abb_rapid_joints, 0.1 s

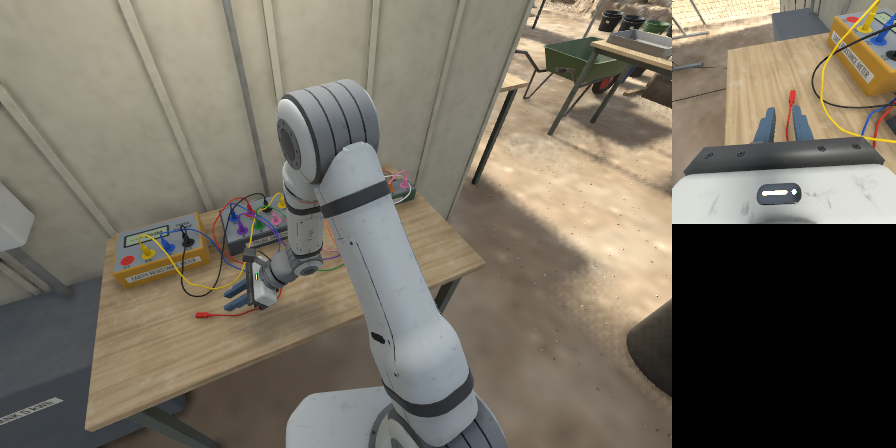R joints -26 39 129 101 54 12, 395 359 82, -10 84 -54, 99 14 3, 24. Torso joints 500. Base. Camera 5 142 732, 69 -7 -72, -9 -100 0
MoveAbsJ [-25.9,39.0,128.8,101.1,54.1,12.2], vmax, fine, tool0;
g_MoveTo 23.9;
Set_torso [499.6];
Set_base [0.0,0.0,0.0];

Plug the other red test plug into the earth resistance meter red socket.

MoveAbsJ [-25.7,43.9,128.1,104.9,57.2,8.5], vmax, fine, tool0;
